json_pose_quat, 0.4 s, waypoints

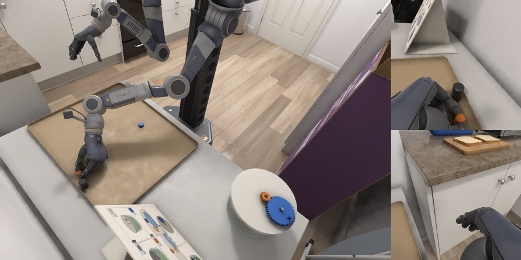R 449 -199 159, 33 39 -86, 67 -74 -7, 96, tips 15 -12 123, 21 106 124, 4 106 125, -13 107 122, -28 104 102. L 723 199 18, 69 1 -72, 1 -100 0, 5, tips 16 -31 124, 16 -59 126, 7 -43 70, -10 -40 62, -21 -40 56. Base. Camera 786 674 726, -55 -37 -75, -68 72 14
{"right": {"position": [0.449, -0.199, 0.159], "rotation": [0.126, -0.902, -0.341, -0.232], "gripper": 0.096, "thumb": [0.015, -0.012, 0.123], "index": [0.021, 0.106, 0.124], "middle": [0.004, 0.106, 0.125], "ring": [-0.013, 0.107, 0.122], "little": [-0.028, 0.104, 0.102]}, "left": {"position": [0.723, 0.199, 0.018], "rotation": [0.003, -0.928, -0.005, -0.373], "gripper": 0.005, "thumb": [0.016, -0.031, 0.124], "index": [0.016, -0.059, 0.126], "middle": [0.007, -0.043, 0.070], "ring": [-0.010, -0.040, 0.062], "little": [-0.021, -0.040, 0.056]}, "base": [0.000, 0.000, 0.000]}

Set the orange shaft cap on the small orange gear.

{"left": {"position": [0.723, 0.199, 0.026], "gripper": 0.000, "thumb": [0.016, -0.038, 0.123], "index": [0.017, -0.051, 0.123], "middle": [0.007, -0.043, 0.066], "ring": [-0.010, -0.040, 0.059], "little": [-0.021, -0.040, 0.054]}}
